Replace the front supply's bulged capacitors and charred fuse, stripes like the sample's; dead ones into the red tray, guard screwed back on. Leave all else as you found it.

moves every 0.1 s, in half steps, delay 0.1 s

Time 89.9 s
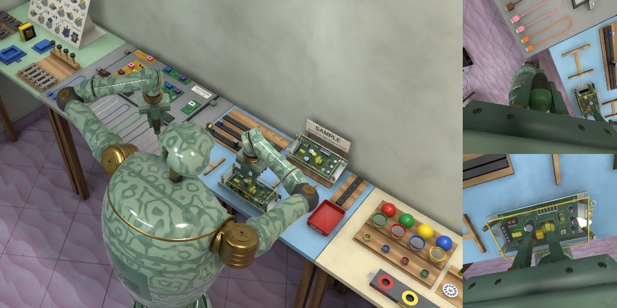C549 R525883555500600500577500436028e564829494 L437840586500600500598500521029e367802577

R500524500
hold
R500502498
R500500498500500500482
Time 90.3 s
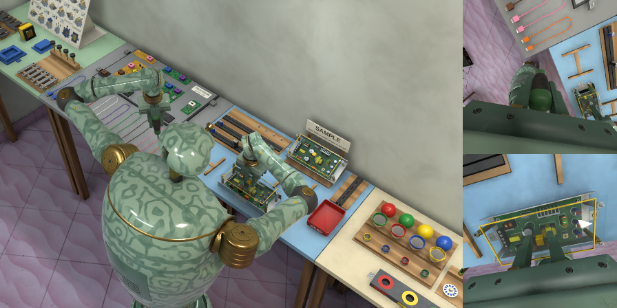C549 R525887555500600500577500436028e563831494 L437840586500600500598500521029e367802577

hold
hold
hold
hold
R500498500500500500496
R500498500500500500504
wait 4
R500498498
hold
hold
R500496498
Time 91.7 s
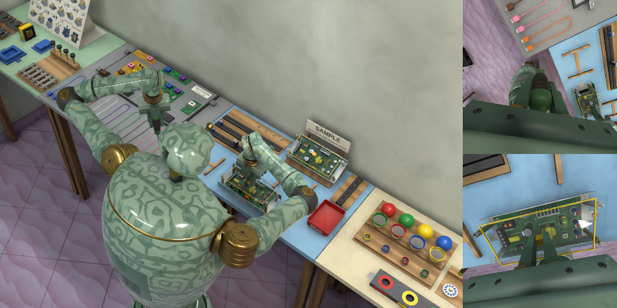C549 R525887555500600500576500436013e563831494 L437840586500600500598500521029e367802577

R500494498
R500492500
R500492500
R500490498
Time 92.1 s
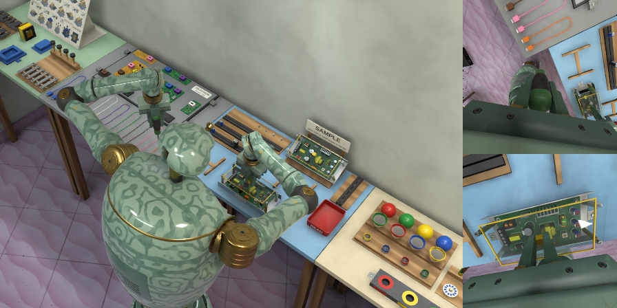C549 R525887555500600500576500436013e564831494 L437840586500600500598500521029e367802577

R500490498
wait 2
R500498500
hold
R498496498
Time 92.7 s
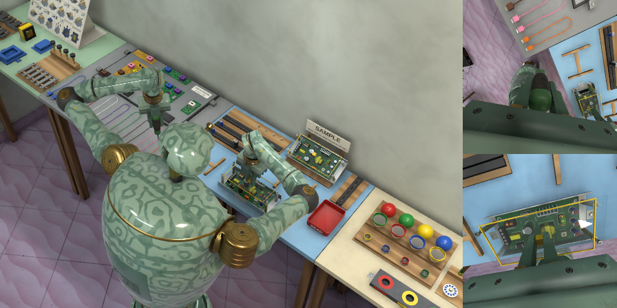C549 R525885555500600500576500436013e564830494 L437840586500600500598500521029e367802577

R498490498
R504484500
R524478504e508492495
R547478507500502500500
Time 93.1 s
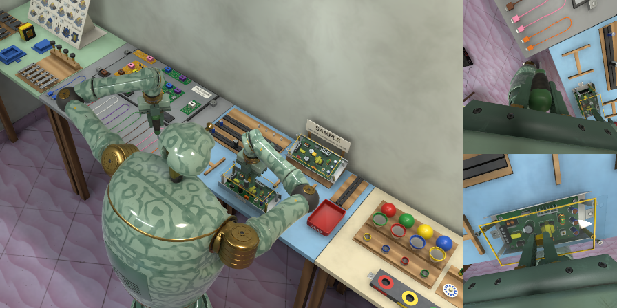C549 R525883555500600500577500436013e564829494 L437840586500600500598500521029e367802577

R567486509
R579494514500502500500
R583498514500504500500e517476485
R585498514502504498500
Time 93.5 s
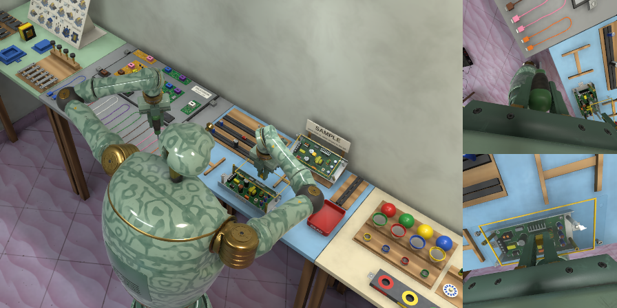C549 R539880557499600500576500435013e568826491 L437840586500600500598500521029e367802577

R585496514
R585498514502504498500
R581502514
R573512513500502500500
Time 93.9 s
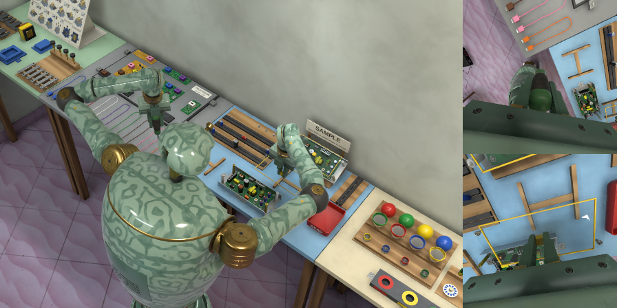C549 R558880561500600500574500433013e570822489 L437840586500600500598500521029e367802577

R553530508500502500500
R528546504
R512548501
R502538500
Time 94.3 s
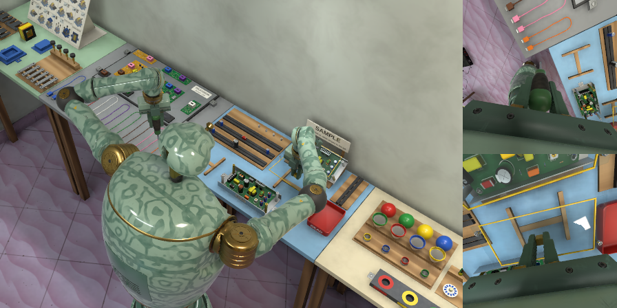C549 R570887563500600500573500432013e568824490 L437840586500600500598500521029e367802577

R500520500
hold
R498500498
hold
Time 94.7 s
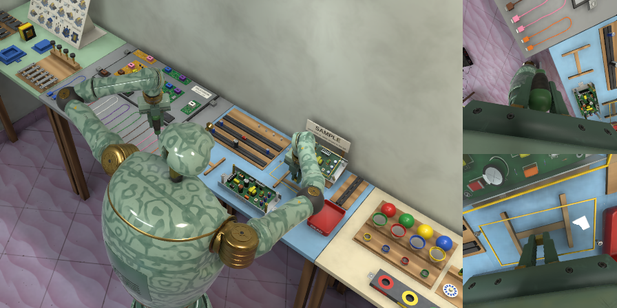C549 R571892563500600500573500432013e567827491 L437840586500600500598500521029e367802577

hold
hold
R502512500
R502528502
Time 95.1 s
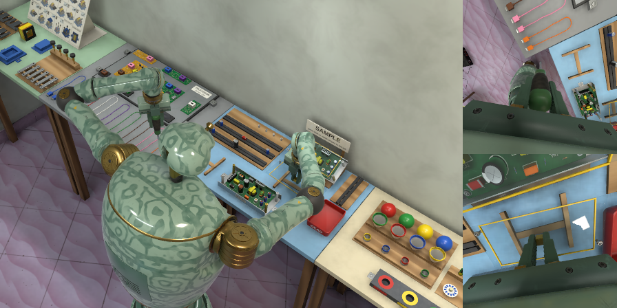C549 R570893563500600500573500432013e567827491 L437840586500600500598500521029e367802577

R500528502
R500518500
R498508498
hold
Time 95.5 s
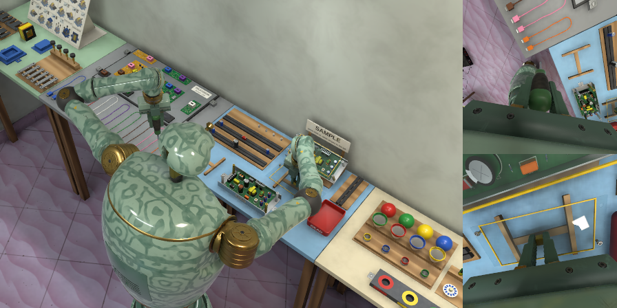C549 R571898563500600500573500432013e566830492 L437840586500600500598500521029e367802577

hold
hold
R500500500500500500515
hold
hold
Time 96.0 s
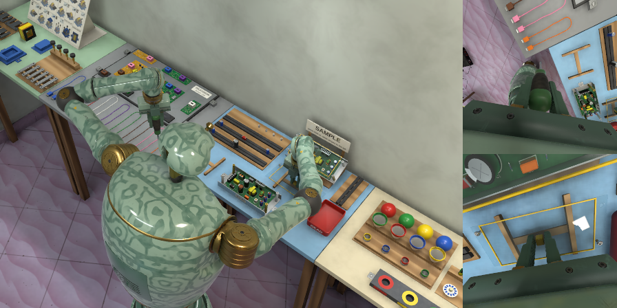C549 R571898563500600500573500432029e566830492 L437840586500600500598500521029e367802577

hold
R500494498
R500486498
R500478500
R500472500
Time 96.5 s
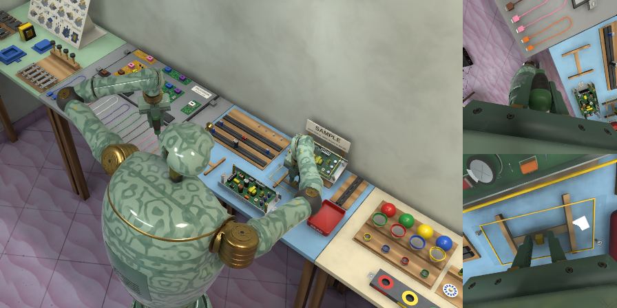C549 R571897563500600500573500432028e566830491 L437840586500600500598500521029e367802577

R494460498e508486495
R486444495500504500500
R465448490500508500500
R435466487500512500500
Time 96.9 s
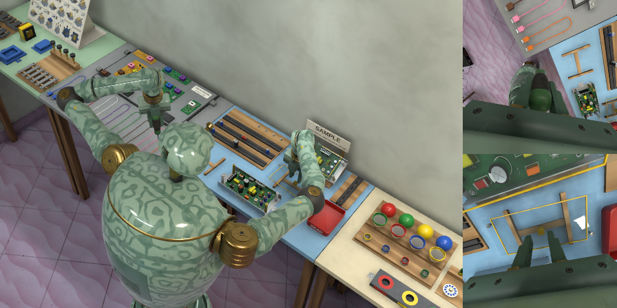C549 R569888563500600501572500431028e568826490 L437840586500600500598500521029e367802577

R413484484498516500500
R407494483498520502500
R407500483500520502500
R404500481500518500500e487520511
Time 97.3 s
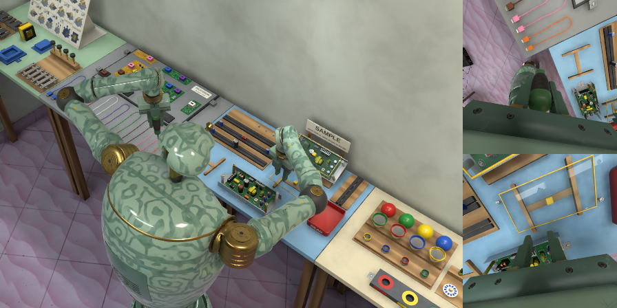C549 R552883560500600500563500423028e569825489 L437840586500600500598500521029e367802577

R404500481498518500500
R407500483498518502500
R409502482500518502500
R415504484500518502500
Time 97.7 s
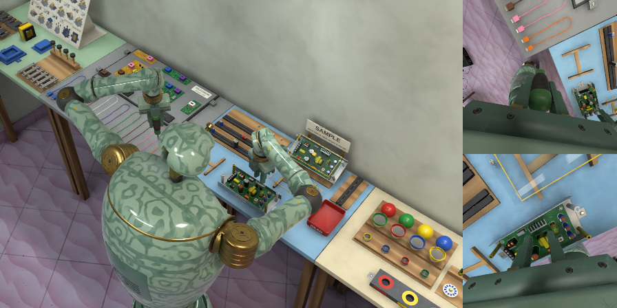C549 R531884556500600500552500414028e565828493 L437840586500600500598500521029e367802577

R431514487500514502500
R463526493500508500500
R486526495
R496512498
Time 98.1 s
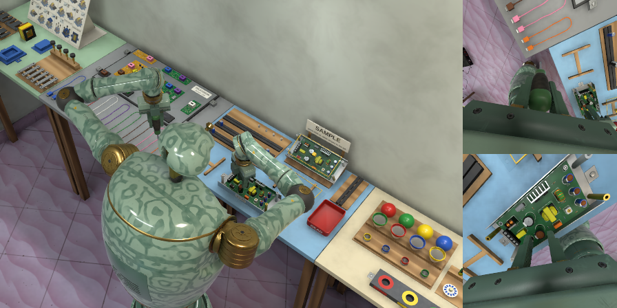C549 R517887554500600500543500410028e561832496 L437840586500600500598500521029e367802577

hold
hold
hold
R500512500
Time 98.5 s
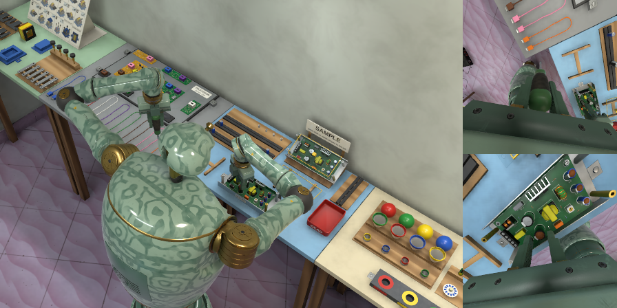C549 R516888554500600500542500409028e560833496 L437840586500600500598500521029e367802577

R500524500
R500524498
R500520498
R500512500
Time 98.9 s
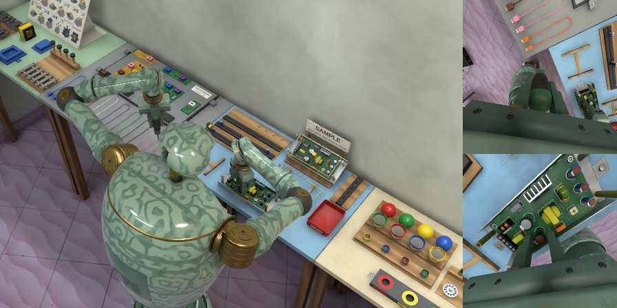C549 R516893554500600500543500410028e560836496 L437840586500600500598500521029e367802577

hold
hold
R500498498500500500472
hold
hold
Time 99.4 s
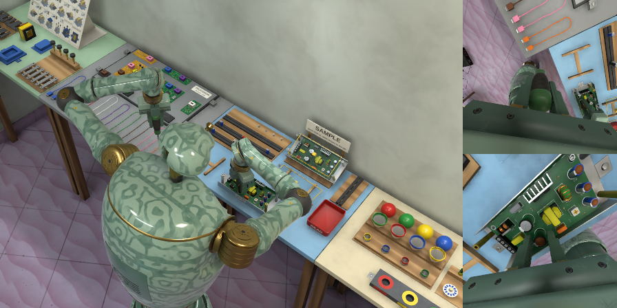C549 R516894554500600500543500410028e559836496 L437840586500600500598500521029e367802577

hold
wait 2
R500490498
R500478498
R500458498
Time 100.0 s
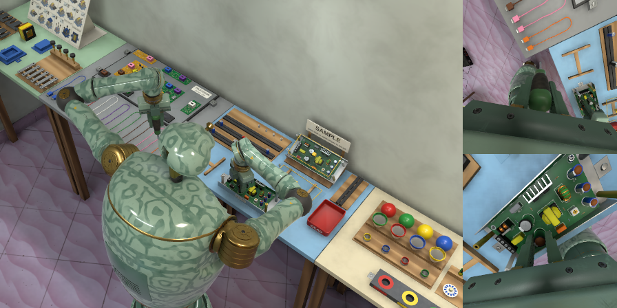C549 R516893554500600500543500409020e560836495 L437840586500600500598500521029e367802577

R504446498
R526446492
R551448488
R575468483500498500500e543480463
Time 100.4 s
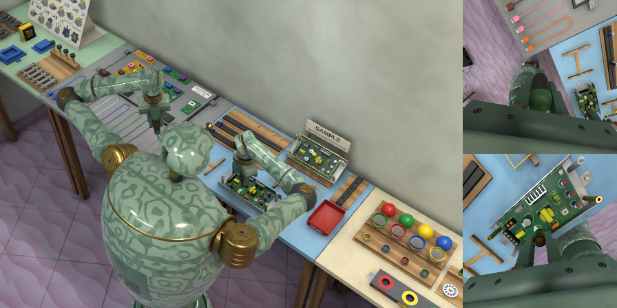C549 R520882553500600500543500410020e563829495 L437840586500600500598500521029e367802577

R591488478500496500500e547492451
R596498475
R597500477500498500500
R597500477500496498500
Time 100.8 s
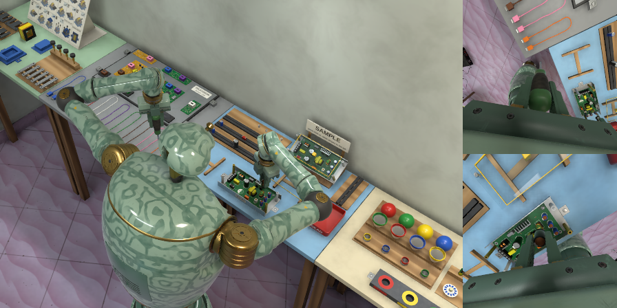C549 R540879548499600500544501410020e573826485 L437840586500600500598500521029e367802577

R599498477
R599498477500498500500
R596500475500498500500e523496456
R596500475500496498500e519496459
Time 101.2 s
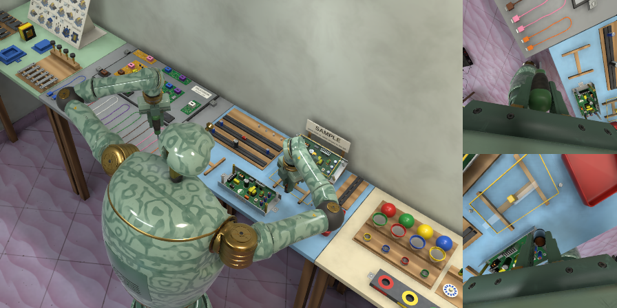C549 R559879543500600500546501411020e580823474 L437840586500600500598500521029e367802577

R597498477e516492467
R597498477500498500500
R597500477500498500500
R593500477500498498500
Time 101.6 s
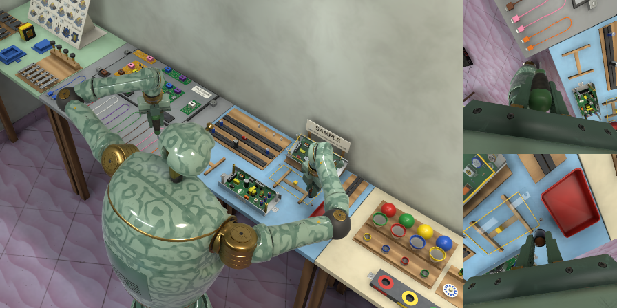C549 R584880537499600500548500413020e583822465 L437840586500600500598500521029e367802577

R585504480500498498500
R557518486
R528528492
R508520497500498498500
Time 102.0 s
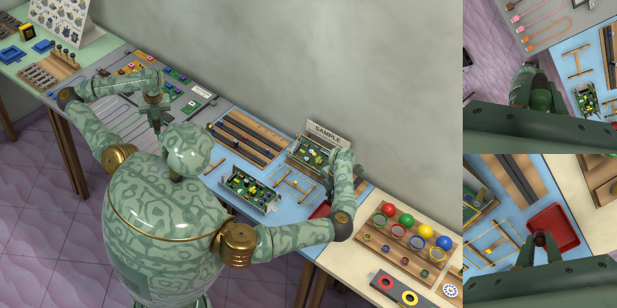C549 R599882533500600500549500413020e584821463 L437840586500600500598500521029e367802577

hold
hold
R498520496
R497542492
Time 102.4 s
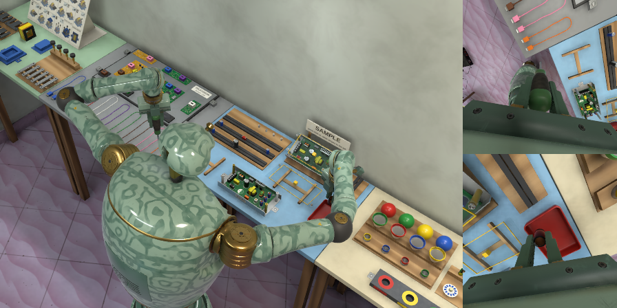C549 R600884533500600500550500414020e584822463 L437840586500600500598500521029e367802577

R498548494
R498540498500500500510
R498522498
R500506498
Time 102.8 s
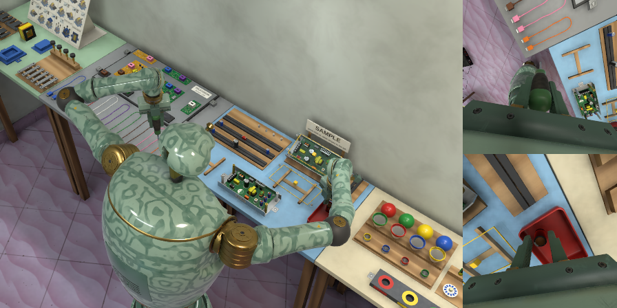C549 R599894532500600500550500414030e583827463 L437840586500600500598500521029e367802577

hold
hold
hold
hold
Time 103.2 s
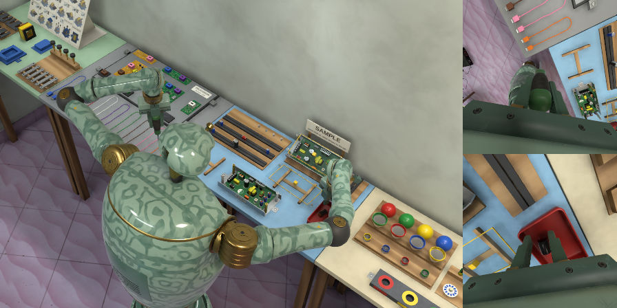C549 R599895532500600500550500414030e583827463 L437840586500600500598500521029e367802577

R498478500
R492456501500500500486
R466450500500496500500
R438454502500490500500
